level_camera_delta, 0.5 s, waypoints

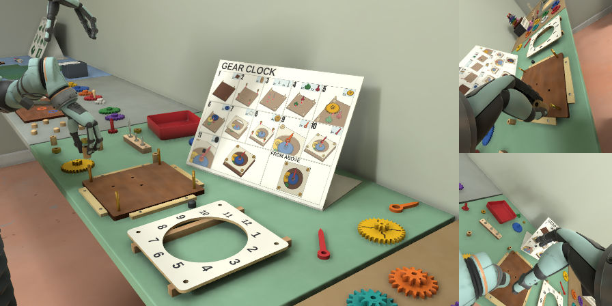R -366 102 1043, 0 100 0, 83 0 55, 81, tips 13 -10 103, 18 89 104, 3 90 105. L -355 367 1010, -1 100 1, -95 -1 32, 11, tips 13 -25 105, 17 -49 106, 3 -49 105. Base. Camera 461, -1 36 93, 100 2 0

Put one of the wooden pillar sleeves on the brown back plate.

R499500500 L504511490499500500489t501492498i500506498m500503499 B500500500
